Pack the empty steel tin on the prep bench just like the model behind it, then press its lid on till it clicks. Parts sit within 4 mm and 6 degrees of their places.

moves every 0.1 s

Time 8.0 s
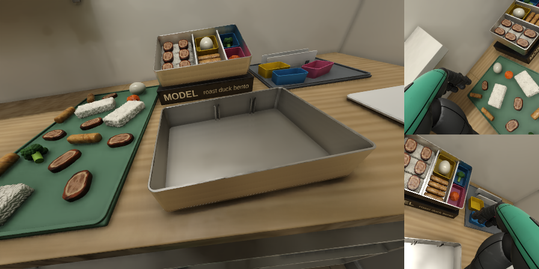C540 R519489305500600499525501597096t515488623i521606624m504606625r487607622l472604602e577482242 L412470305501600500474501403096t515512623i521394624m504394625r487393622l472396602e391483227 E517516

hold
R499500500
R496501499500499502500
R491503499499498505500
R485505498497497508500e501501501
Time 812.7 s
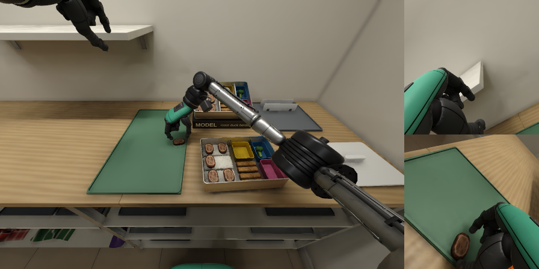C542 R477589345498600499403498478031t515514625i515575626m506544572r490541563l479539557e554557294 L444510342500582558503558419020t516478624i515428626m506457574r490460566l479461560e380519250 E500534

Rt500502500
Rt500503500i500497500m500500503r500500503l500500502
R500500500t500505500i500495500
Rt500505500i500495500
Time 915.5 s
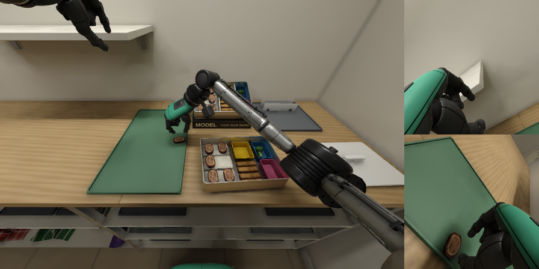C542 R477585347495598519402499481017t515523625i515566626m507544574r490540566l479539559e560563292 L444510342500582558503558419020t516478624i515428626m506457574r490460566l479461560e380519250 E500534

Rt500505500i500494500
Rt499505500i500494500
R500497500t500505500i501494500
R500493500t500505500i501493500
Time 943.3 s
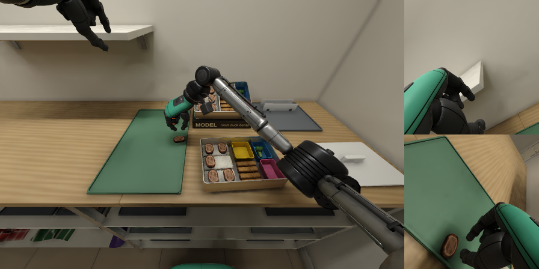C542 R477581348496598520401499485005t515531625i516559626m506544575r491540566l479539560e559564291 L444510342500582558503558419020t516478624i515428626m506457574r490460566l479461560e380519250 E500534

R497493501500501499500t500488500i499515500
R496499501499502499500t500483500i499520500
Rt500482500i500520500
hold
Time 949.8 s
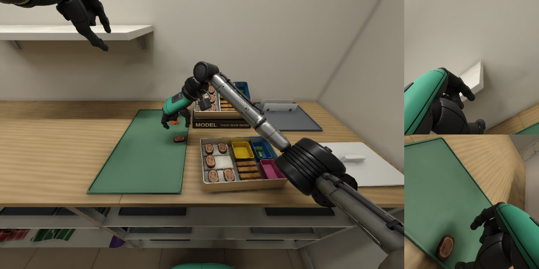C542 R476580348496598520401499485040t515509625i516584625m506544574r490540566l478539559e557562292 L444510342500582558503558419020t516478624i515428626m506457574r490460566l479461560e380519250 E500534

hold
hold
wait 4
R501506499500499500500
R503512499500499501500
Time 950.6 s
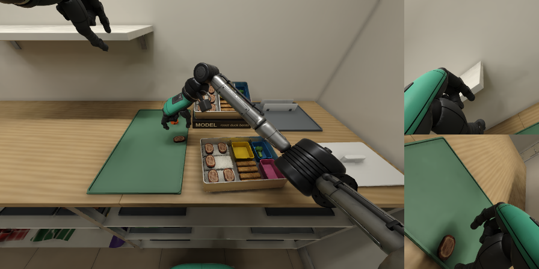C542 R476581348496598520401499485042t515508625i516585625m506544574r490540566l478539559e557563292 L444510342500582558503558419020t516478624i515428626m506457574r490460566l479461560e380519250 E500534

R503519499499499501500
R502523500
R501525500
R500524500
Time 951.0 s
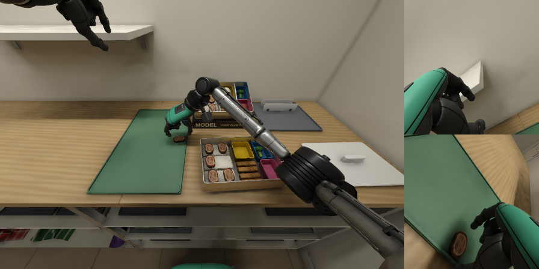C542 R477591348495598519401498484042t515508625i516585625m506544574r490540566l478539559e558567290 L444510342500582558503558419020t516478624i515428626m506457574r490460566l479461560e380519250 E500534

R500519499
R500513499
R500506500
R500502500
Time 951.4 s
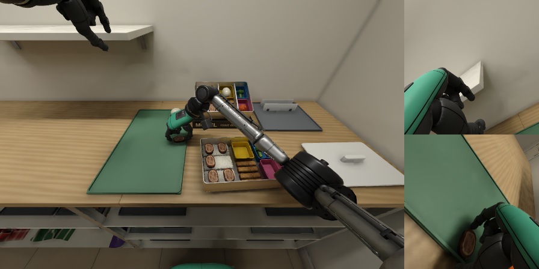C542 R477596348495598519401498484042t515508625i515585625m506544574r490540566l478539559e558570288 L444510342500582558503558419020t516478624i515428626m506457574r490460566l479461560e380519250 E500534

Ri499500500
hold
Rt500502500i500497500
Rt500503500i500495500
hold
Rt500503500i500495500
Rt500503500i500495500
Ri500495500
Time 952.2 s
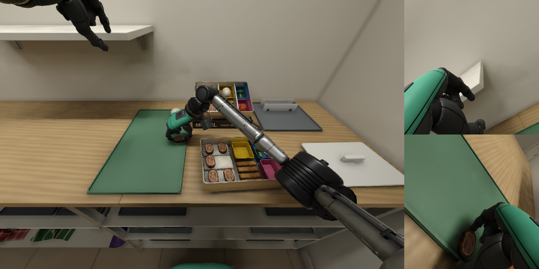C542 R477596348494598519401498484035t515512625i515580625m506544574r490540566l478539559e558570288 L444510342500582558503558419020t516478624i515428626m506457574r490460566l479461560e380519250 E500534

Rt500503500i500495500
Rt500503500i500495500
Rt500499500i501499500
Rt500501500i501498500m500500499r500500499l501500499
Rt500502500i501497500m500500498r500500498
Rl501500498
Rm500500498
Rr500500499
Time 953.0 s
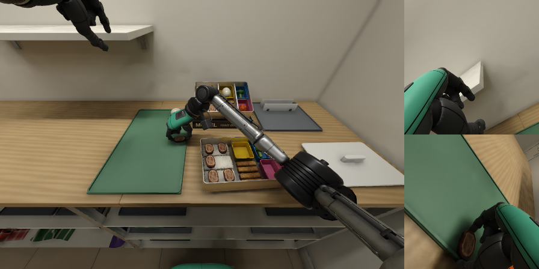C542 R477595348495598519401498484033t515513625i515578626m506544572r490540564l479539558e558570288 L444510342500582558503558419020t516478624i515428626m506457574r490460566l479461560e380519250 E500534

hold
hold
R501495500
R501488500
R500478500501500499500
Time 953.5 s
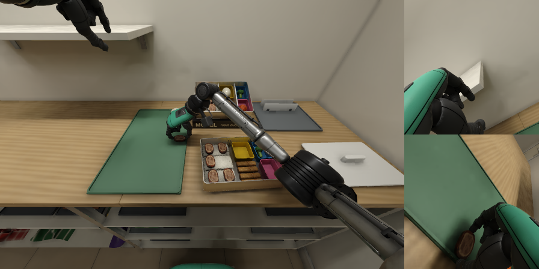C542 R477593348495598519401498484031t515514625i515577626m506544572r490540564l479539557e558569289 L444510342500582558503558419020t516478624i515428626m506457574r490460566l479461560e380519250 E500534

R500472500t500502500i500496500
R499475500
R500488499t500502500i500497500
Rt500503500i500497500m500500503r500500502l500500502
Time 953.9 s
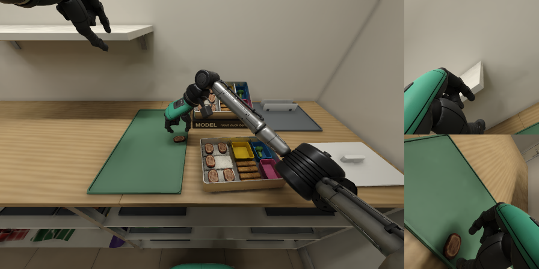C542 R477585348496598520401499484027t515516625i515573626m506544572r490540564l479539557e558565291 L444510342500582558503558419020t516478624i515428626m506457574r490460566l479461560e380519250 E500534

R500500500t500505500i500495500
Rt500505500i500495500m500500502r500500502
Rt500506500i500494500
Rt500506500i500494500
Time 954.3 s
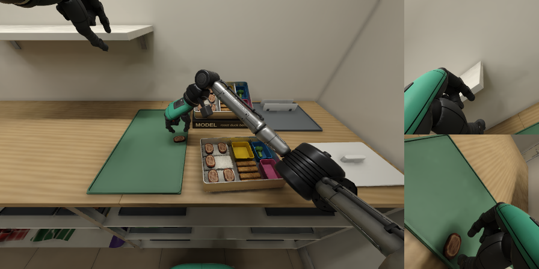C542 R477585348496598520401499484018t515522625i516567626m506544574r490540566l479539559e558565291 L444510342500582558503558419020t516478624i515428626m506457574r490460566l479461560e380519250 E500534

Rt500506500i500494500
Rt500506500i500494500
Rt499506500i500494500
Rt499506500i500494500
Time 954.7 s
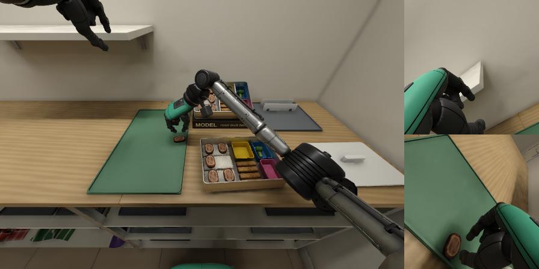C542 R477585348495598520401499484007t515529625i516560626m506544574r490540566l479539559e558565291 L444510342500582558503558419020t516478624i515428626m506457574r490460566l479461560e380519250 E500534

R500498500t500506500i501494500
R500494500t500506500i501494500
R500489500t500507499i501494499
R500486499t500506499
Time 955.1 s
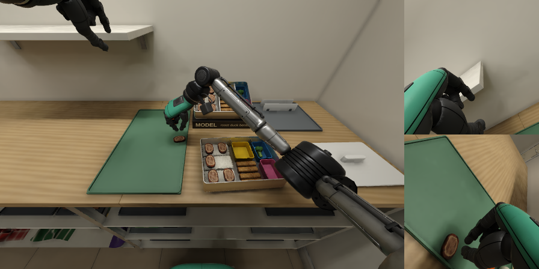C542 R477582348495598520401499484000t515537625i517552626m506544574r490540566l479539559e557564291 L444510342500582558503558419020t516478624i515428626m506457574r490460566l479461560e380519250 E500534

R499488500t500497500i499508500
R497493500t500489500i498516500
R497498500t500483500i498520500
Rt500482500i499519500
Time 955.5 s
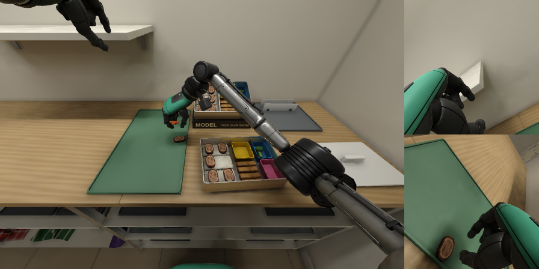C542 R476580348496598519401499484016t515525625i515569625m506544574r490540566l479539559e557563292 L444510342500582558503558419020t516478624i515428626m506457574r490460566l479461560e380519250 E500534

Rt500481500i500518500
Rt500486500i500514500
R500500500
hold
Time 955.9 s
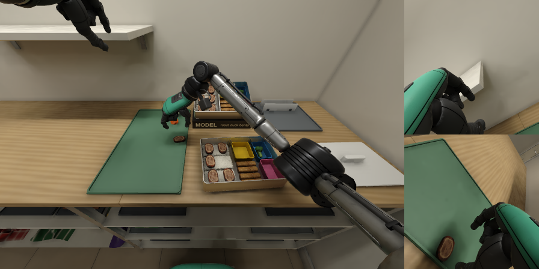C542 R476580348496598520401499484040t515509625i515585625m506544574r490540566l479539559e556563292 L444510342500582558503558419020t516478624i515428626m506457574r490460566l479461560e380519250 E500534

hold
Rt500499500
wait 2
R503506500
R505513500500499501500
R504520500
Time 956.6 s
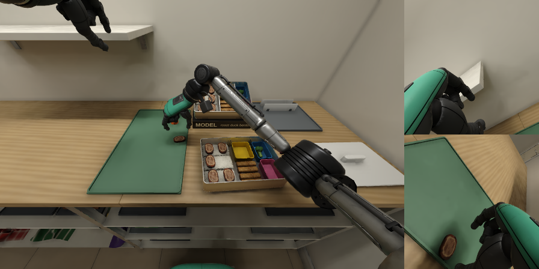C542 R477582348495598519401498484042t515508625i515585625m506544574r490540566l479539559e557564291 L444510342500582558503558419020t516478624i515428626m506457574r490460566l479461560e380519250 E500534

R502522500
R501525500
R500524500
R500520499
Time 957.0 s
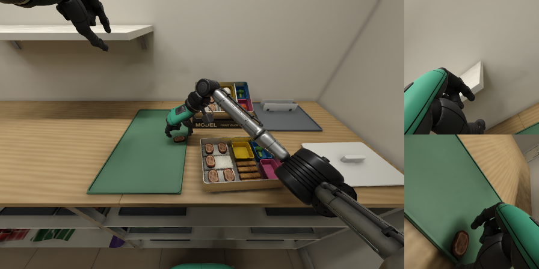C542 R477592348494598519401498483042t515508625i515585625m506544574r490540566l479539559e558569289 L444510342500582558503558419020t516478624i515428626m506457574r490460566l479461560e380519250 E500534

R500513500
R501506500
hold
hold
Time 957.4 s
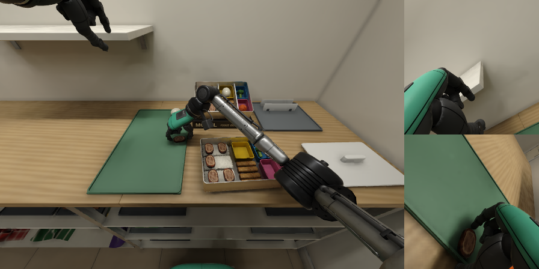C542 R477596348494598519401498483042t515508625i515586625m506544574r490540566l479539559e558570288 L444510342500582558503558419020t516478624i515428626m506457574r490460566l479461560e380519250 E500534

R500500500
Rt500502500i500497500
Rt500504500i500495500
Rt500504500
Rt500504500i500495500
Rt500503500i500495500
Rt500503500
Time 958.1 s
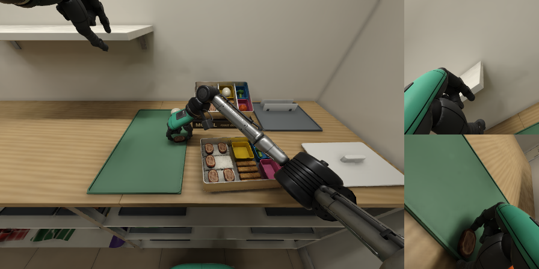C542 R477596348494598519401498483034t515513625i514581625m506544574r490540566l479539559e558570288 L444510342500582558503558419020t516478624i515428626m506457574r490460566l479461560e380519250 E500534

Rt500503500i500495500
Rt500503500i501495500
Rt500504500i501495500
Rt500501500i501498500m500500499r500500499
Rm500500498l500500499
Rr500500498l500500498
Rt500502500i500497500m500500498
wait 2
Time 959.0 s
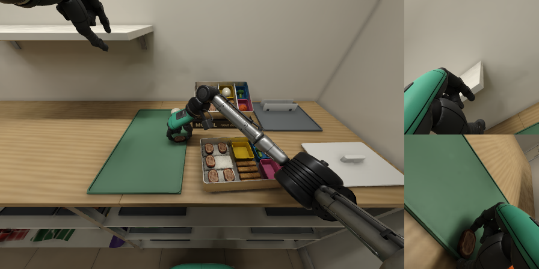C542 R477596348494598519401498483032t515515625i514580626m506544572r490540564l478539558e558570288 L444510342500582558503558419020t516478624i515428626m506457574r490460566l479461560e380519250 E500534

R500494500
R500487500500500499500
R500478500i501497500r500500499
R500473500500500499500t500502500i501496500
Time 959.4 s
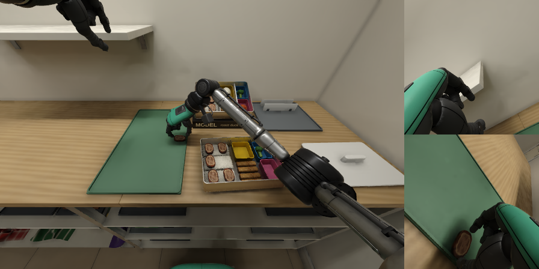C542 R478590348495598520401499483029t515516625i515577626m506544571r490540564l478539557e558568289 L444510342500582558503558419020t516478624i515428626m506457574r490460566l479461560e380519250 E500534

R499476500
R499487499t500502500i500497500
Rt500503500i500497500m500500503r500500503l500500502
Rt500505500i500495500
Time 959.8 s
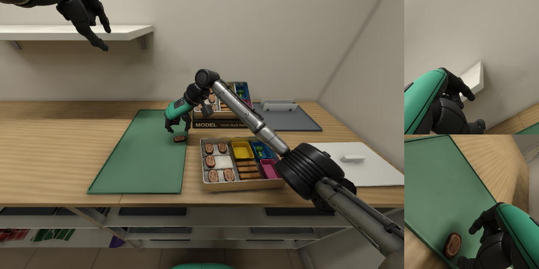C542 R477585348496598520401499483024t515519625i515573626m506544573r490540565l478539558e557565291 L444510342500582558503558419020t516478624i515428626m506457574r490460566l479461560e380519250 E500534

Rt500505500i500495500
Rt500505500i500494500
Rt500505500i500494500
Rt500505500i500494500
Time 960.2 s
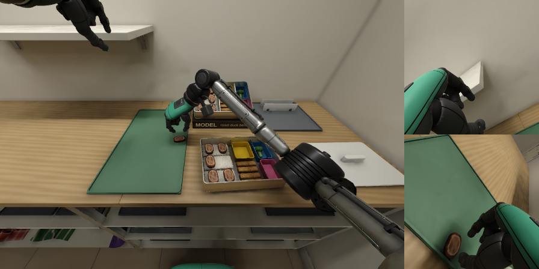C542 R477585348496598519401499483015t515525625i515566626m506544574r490540566l478539559e557565291 L444510342500582558503558419020t516478624i515428626m506457574r490460566l479461560e380519250 E500534

Rt500505500i500494500
R500498500t500506500i500494500
R500495500t500505500i500494500
R500491500t500506500i501494500
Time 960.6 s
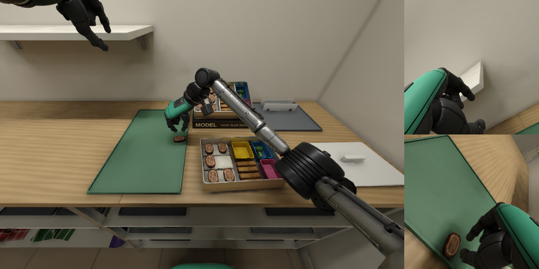C542 R477584348496598519401499483005t515531625i516559626m506544574r490540566l478539559e557565291 L444510342500582558503558419020t516478624i515428626m506457574r490460566l479461560e380519250 E500534

R500488499t500506500i501494500
R499487500t500498500i500505500
R497491500500501500500t500490499i499513499
R496497501500502500500t500484499i499518499
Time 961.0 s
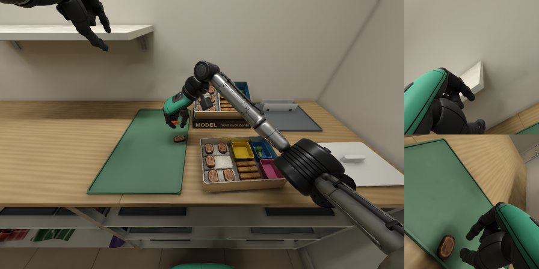C542 R477580348496598519401499484010t515529624i516564625m506544574r490540566l478539559e556563292 L444510342500582558503558419020t516478624i515428626m506457574r490460566l479461560e380519250 E500534

Rt500482500i499519500
Rt500482500i500518500
Ri500512500
hold
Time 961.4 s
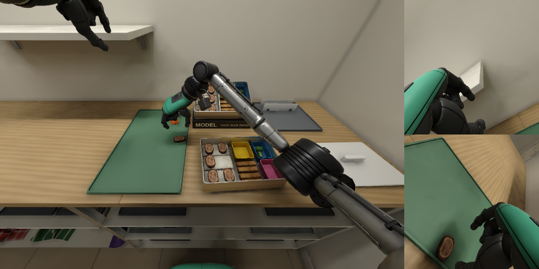C542 R476580348496598519401499485040t515510624i515585625m506544574r490540566l478539559e556563292 L444510342500582558503558419020t516478624i515428626m506457574r490460566l479461560e380519250 E500534

hold
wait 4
R501500500
R502506499500499501500
R504512499500498502500
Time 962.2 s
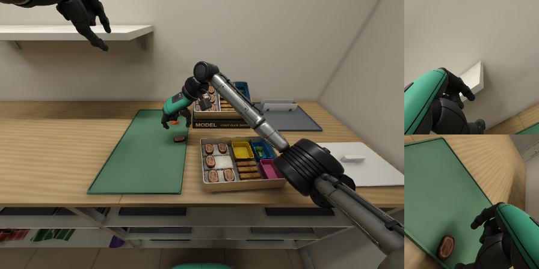C542 R477581348496598520401499485041t515508624i515585625m506544574r490540566l478539559e557563291 L444510342500582558503558419020t516478624i515428626m506457574r490460566l479461560e380519250 E500534

R504519499
R502522500
R500525500
R499524500
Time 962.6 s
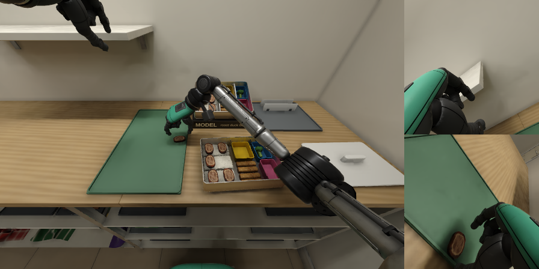C542 R477589348494598519401497483041t515508624i515585625m506544574r490540566l478539559e558568289 L444510342500582558503558419020t516478624i515428626m506457574r490460566l479461560e380519250 E500534

R500520499
R500513500
R500506500
R500502500
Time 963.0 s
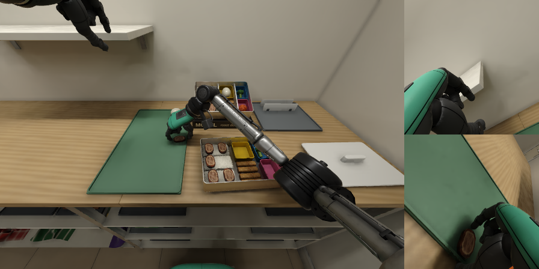C542 R477596348494598519401497483041t515508624i515585625m506544574r490540566l478539559e558570288 L444510342500582558503558419020t516478624i515428626m506457574r490460566l479461560e380519250 E500534

hold
hold
Rt500507500i500495500
hold
Ri500495500
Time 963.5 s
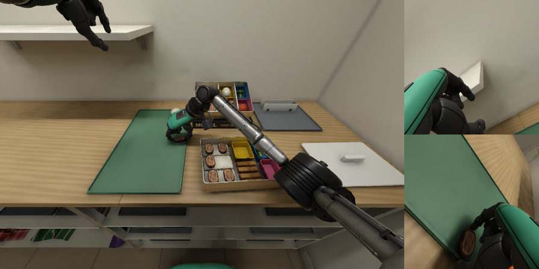C542 R477596348494598519401497483034t515514624i515582625m506544574r490540566l478539559e558571288 L444510342500582558503558419020t516478624i515428626m506457574r490460566l479461560e380519250 E500534

Rt500504500i500495500
Rt500498500i500495500
Ri500495500
Ri500495500
Rt500502500i500498500
Rm500500498r500500499l501500499
Rt500503500r500500498
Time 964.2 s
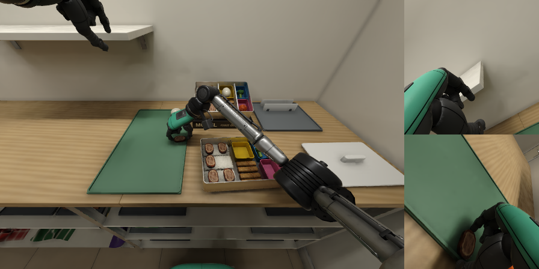C542 R477596348494598519401497483033t515513624i515579625m506544573r490540566l479539559e558571288 L444510342500582558503558419020t516478624i515428626m506457574r490460566l479461560e380519250 E500534

Ri501498500m500500498l501500498
hold
Rm500500499r500501499
R500497500
R500491499
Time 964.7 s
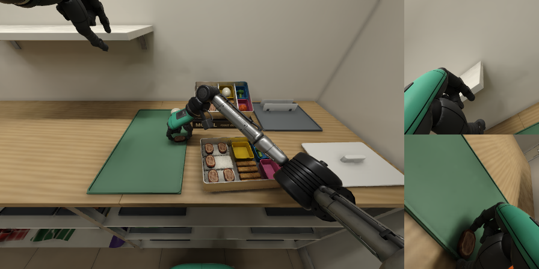C542 R477595348494598519401497483032t515515624i515579625m506544572r490541564l479539557e558570288 L444510342500582558503558419020t516478624i515428626m506457574r490460566l479461560e380519250 E500534

R500482500500500499500t500502500
R500475500t500502500i500497500
R500472500500500499500
R500481499t500502500i500498500
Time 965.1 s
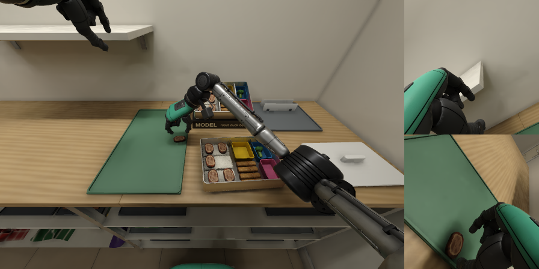C542 R477585348495598519401499483029t515516624i516576625m506544572r490541564l479539557e557566290 L444510342500582558503558419020t516478624i515428626m506457574r490460566l479461560e380519250 E500534

Rt499503500i499497500m500500503r500499502l500500502
Rt499504500i499495500
Rt500504500i500495500
Rt500504500i500495500
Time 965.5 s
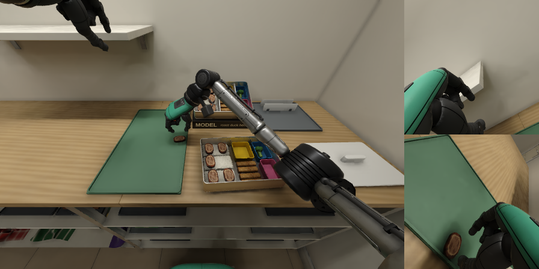C542 R477585348495598519401499483022t515520624i515571625m506544574r490540566l479539559e557566290 L444510342500582558503558419020t516478624i515428626m506457574r490460566l479461560e380519250 E500534

Rt500504500i500494500
Rt500504500i500495500
Rt500504500i500494500
R500498500t500504500i500494500
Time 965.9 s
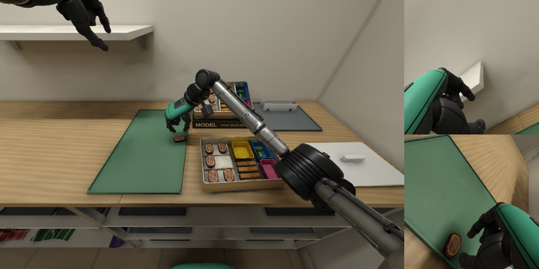C542 R477585348495598519401499483014t515525624i515565626m506544574r490540566l479539559e557566290 L444510342500582558503558419020t516478624i515428626m506457574r490460566l479461560e380519250 E500534

R500494500t500505500i500494500
R500490500t500505500i501494500
R500487499t500505500i501494500
R499488500t500496500i500509500
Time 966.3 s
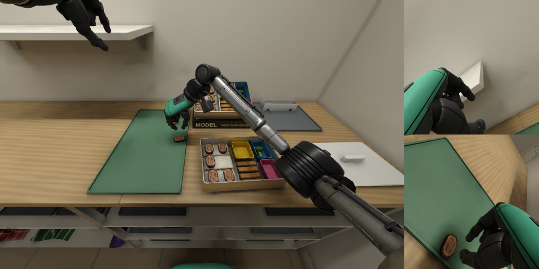C542 R477581348495598519401499483005t515530624i516558626m506544574r490540566l479539559e557564291 L444510342500582558503558419020t516478624i515428626m506457574r490460566l479461560e380519250 E500534

R497493500t500489500i499516500
R496498501t500483500i499522500
Rt500482500i499519500
Rt500488500
